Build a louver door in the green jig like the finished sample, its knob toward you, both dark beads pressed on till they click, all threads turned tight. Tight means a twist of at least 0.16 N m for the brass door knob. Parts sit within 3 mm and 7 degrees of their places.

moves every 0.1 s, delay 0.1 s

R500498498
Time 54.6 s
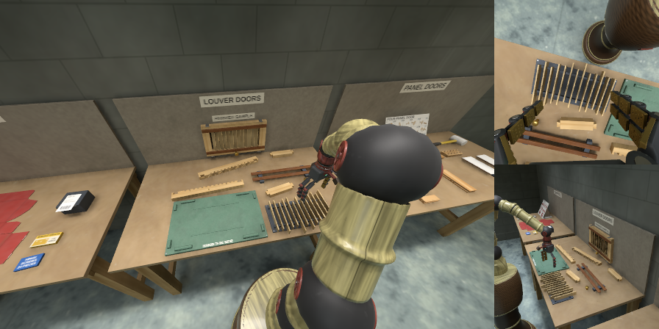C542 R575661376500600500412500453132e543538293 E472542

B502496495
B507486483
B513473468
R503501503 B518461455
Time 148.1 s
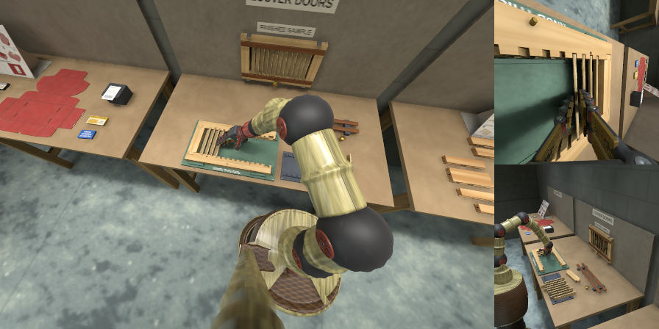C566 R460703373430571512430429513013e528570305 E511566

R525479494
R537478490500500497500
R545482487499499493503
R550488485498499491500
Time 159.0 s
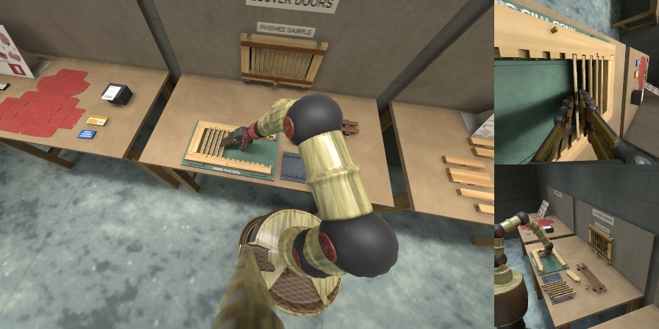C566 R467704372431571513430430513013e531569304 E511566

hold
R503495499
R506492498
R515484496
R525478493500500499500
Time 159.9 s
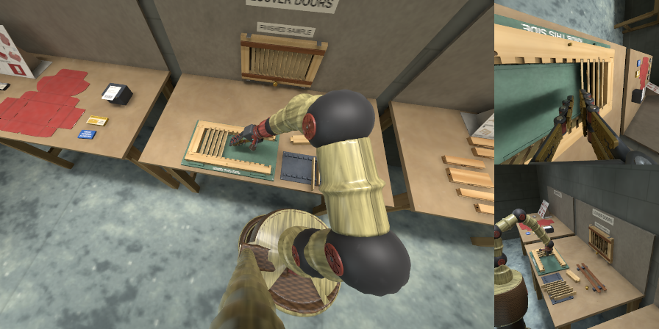C566 R482694367434574512427433514013e538559296 E511566

R552495480498500489500
R552496479497500489503
R552496479497500489500
R553496479497499488500
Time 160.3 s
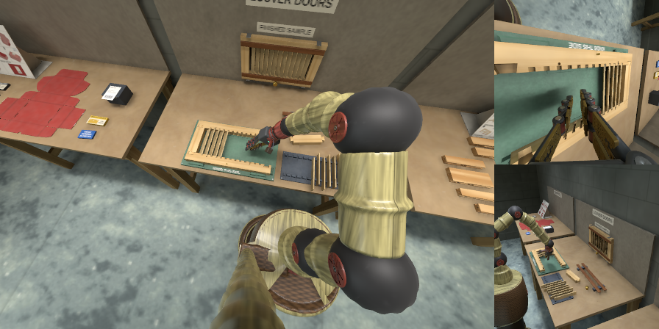C566 R504692360446583511418445515016e545551288 E511566

R553496479497499488500
R553496480497500488500
R553496479497500488500
R552495479498500488500
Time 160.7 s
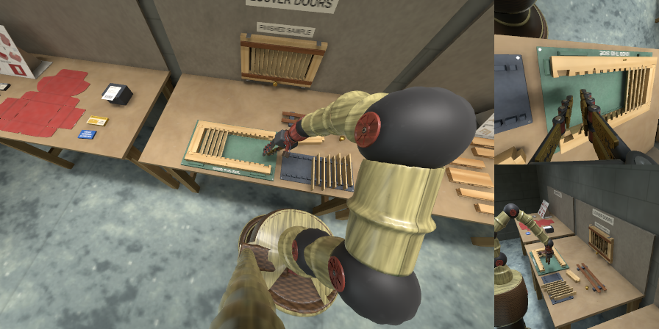C566 R526691351460591508410459517016e550545281 E511566

R552496479498500488500
R553496479497500488500
R553495480497500488500
R553495480497500488500
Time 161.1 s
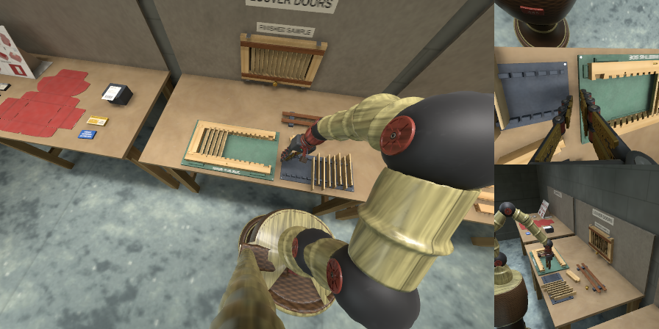C566 R549689343474596505405474518016e554541275 E511566

R553496479497500488500
R553496479497500488500
R550499480497500489500
R544504483497500490500
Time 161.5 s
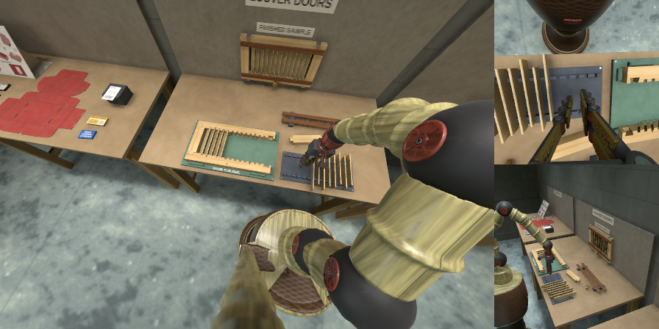C566 R571688335489599502402489518016e556539270 E511566

R530513488498500492500
R516519493
R506516497
R501508499
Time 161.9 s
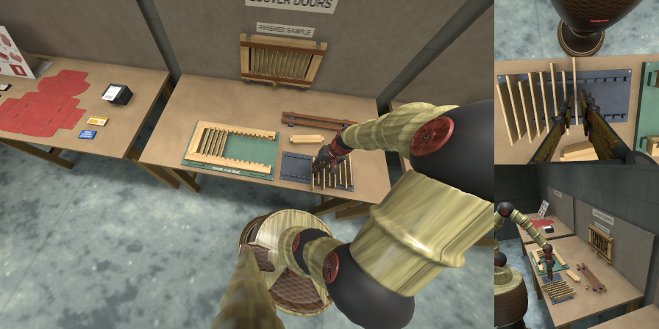C566 R584693330499600500402499518016e560540272 E511566

hold
hold
hold
hold
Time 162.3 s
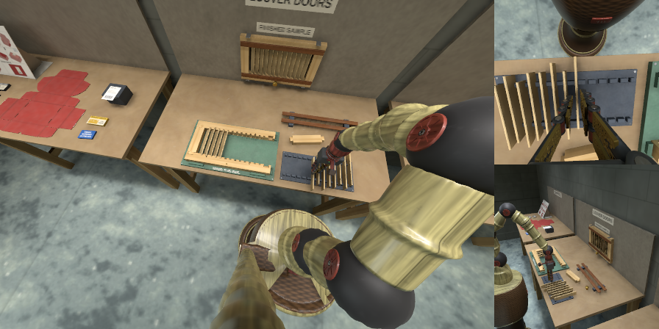C566 R584695330500600500402500518016e560541273 E511566

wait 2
R500499499
hold
R500499499
hold
R500499499
hold
R500500499
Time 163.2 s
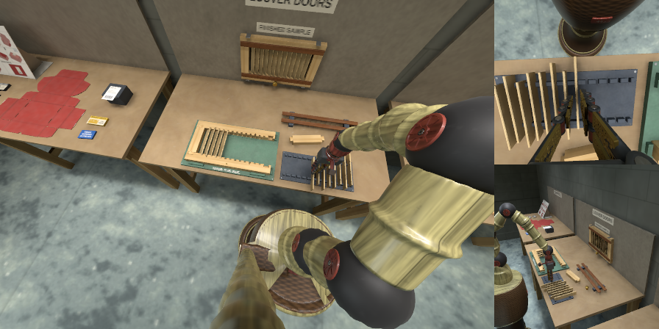C566 R584696330500600500402500518016e560541274 E511566

R500501499
R500505499500500499500
R500509499
R500511499
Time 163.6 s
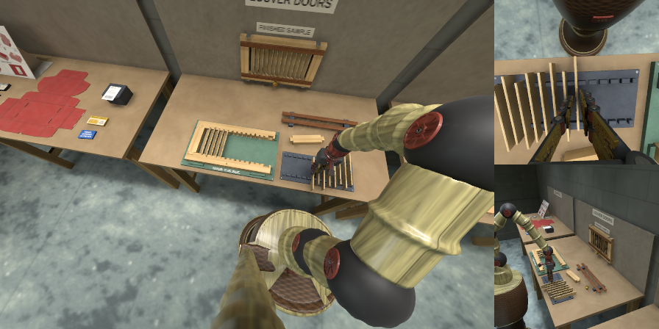C566 R584698330500600500402501518016e561542275 E511566

R500511500
R500509499500500500484
R500506498
R500502498
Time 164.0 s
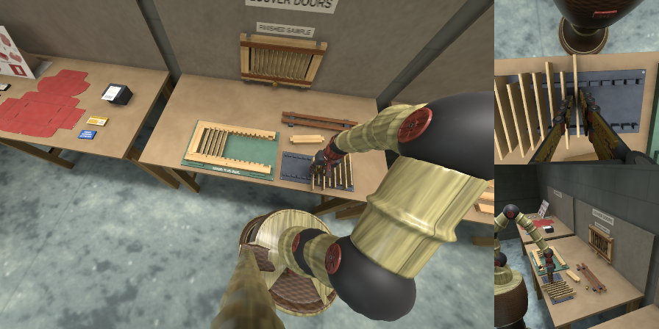C566 R584703330500600499402501518016e562544279 E511566

R500500499
hold
hold
hold
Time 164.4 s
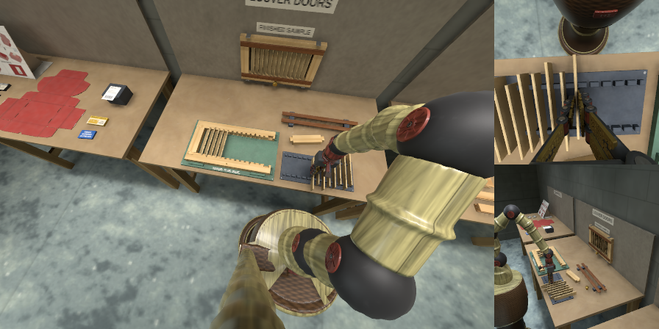C566 R584703330500600499402501518006e563545279 E511566

hold
hold
hold
R500494499
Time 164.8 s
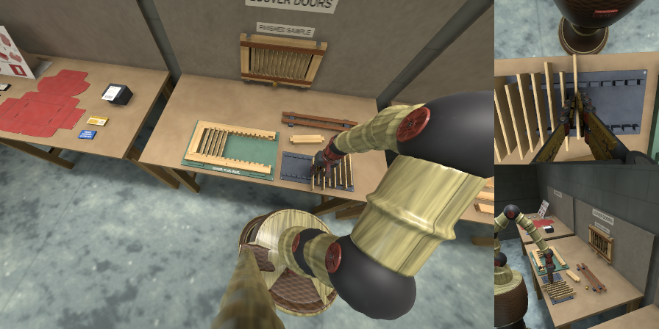C566 R584703330500600499402501518005e563545279 E511566

R500489499
R500477499
R496468500500500501500
R482467506501500504500
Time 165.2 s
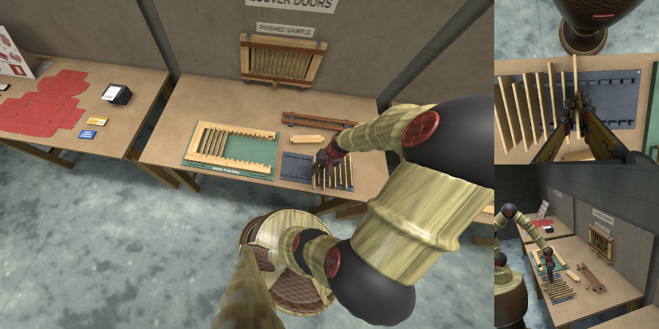C566 R584697330501600500402501518005e561543275 E511566

R466475512502500508500
R455487518503500511500
R449496521503500513500
R447499522503500514500
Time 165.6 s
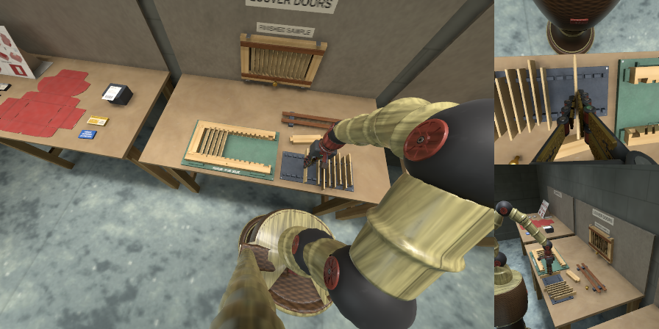C566 R569688336490599503402489518005e556539271 E511566

R446499521504500514500
R446499520504500514500
R447499520504501514500
R447498521504501514500
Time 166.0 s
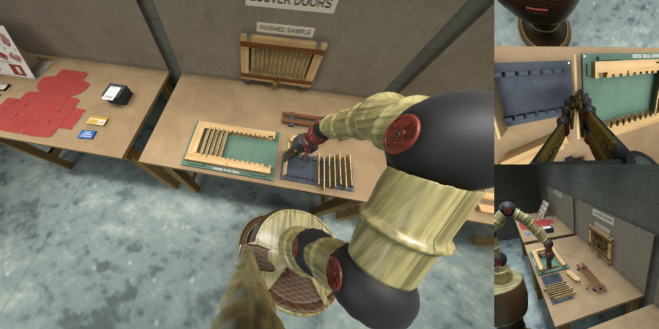C566 R545689345472596506406471518005e553540275 E511566

R447499520504500514500
R447499520504500514500
R448498521504501514500
R448498521504501514500
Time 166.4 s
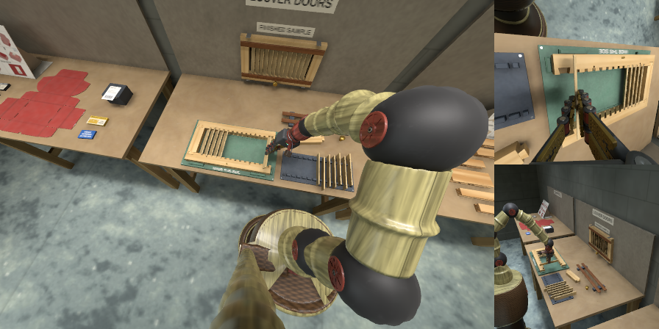C566 R522689354455589511413454516005e550545281 E511566

R448498520504500514500
R448498520504500514500
R449498519504501513500
R453503517503501511500
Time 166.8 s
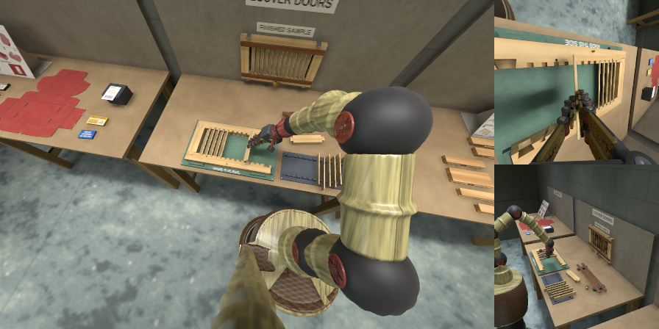C566 R500689363440578514423438515005e545551288 E511566

R459507514503501509500
R470510509502501506500
R479511505
R488509501501500502500
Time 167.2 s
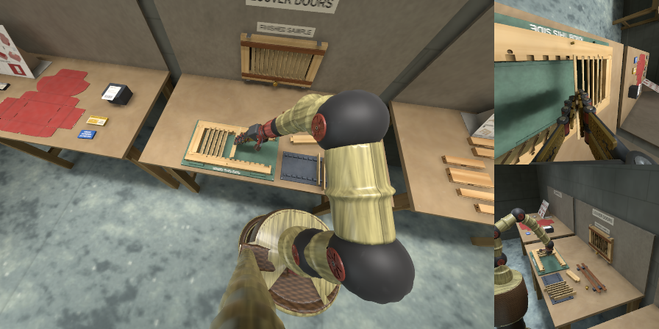C566 R484693369432572517430430513005e540558294 E511566

R495505500
hold
hold
hold
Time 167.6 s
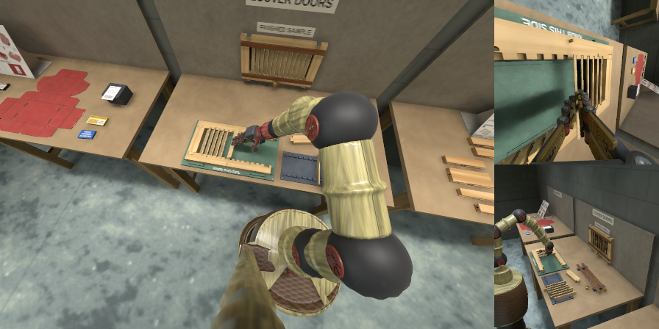C566 R481695369431571517431429513005e539561296 E511566

R500499499
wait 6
R501498498
hold
hold
hold
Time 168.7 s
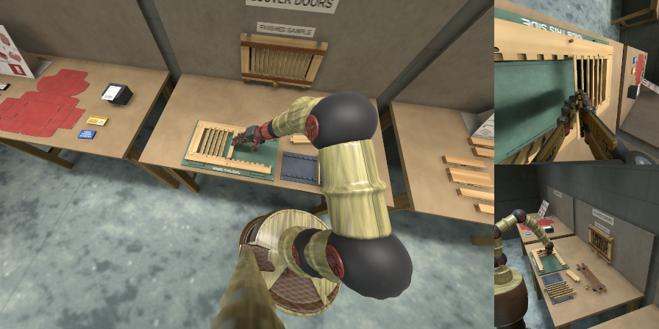C566 R481695369431571517431429513005e539561296 E511566

R499500499
R497502499
R495504498
R495504498
R495503498
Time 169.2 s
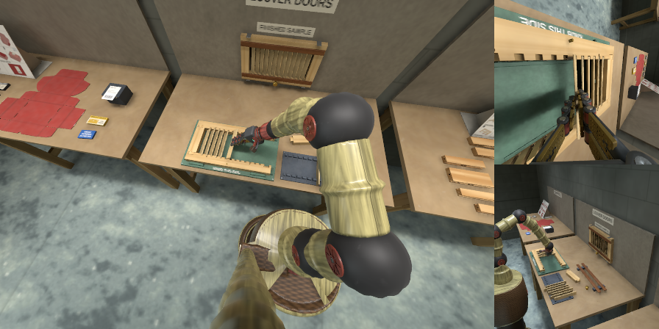C566 R480697369431571517430429513005e538562297 E511566

R495503499500500500500
R493506501499499500500
R491509502498498501500
R491510502498498501500
